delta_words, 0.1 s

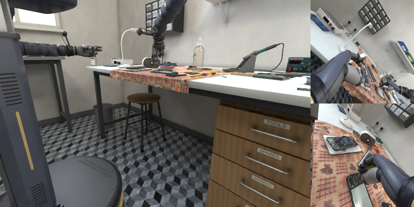R -1 38 982, -1 99 15, -5 -15 99, 3, tips 14 39 124, 25 57 125, 6 57 125, -10 43 56, -22 42 51. L -382 -48 1110, 97 0 -24, -24 0 -97, 35, tips 15 -22 124, 24 -72 125, 6 -72 125, -10 -40 66, -22 -39 59. Base. Camera 856, 0 29 96, 100 0 0

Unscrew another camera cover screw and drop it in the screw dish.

R left 1 up 4 away 1 close 3t502509497i498495498m500496498r500500500l500500500 L right 0 close 1t500500500i500500500m500500500r500500500l500500499 B500500500
